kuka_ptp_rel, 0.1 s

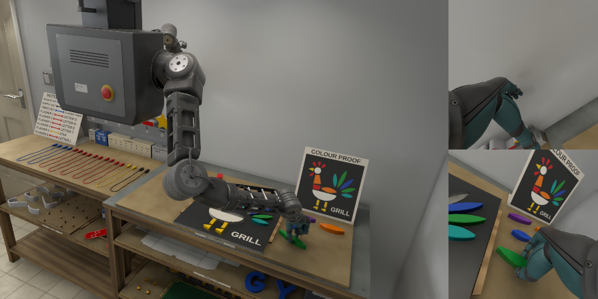R joints -42 17 45 93 59 -40 -32, 180 -635 33, 0 -1 -100, 92 -39 0, 10, tips 15 30 124, 16 67 125, 6 43 74, -10 41 66. L joints 82 31 -67 110 53 -98 68, 540 61 481, 0 0 -100, -100 0 0, 96, tips 15 12 123, 21 -106 124, 4 -106 125, -13 -107 122. Torso joints 596. Base. Camera -760 -721 737, 85 35 -38, 41 -91 7

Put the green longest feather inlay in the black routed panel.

R: GRIP(7.9)
R: SET_index({index_x 0.0, index_y -1.9, index_z -0.3})
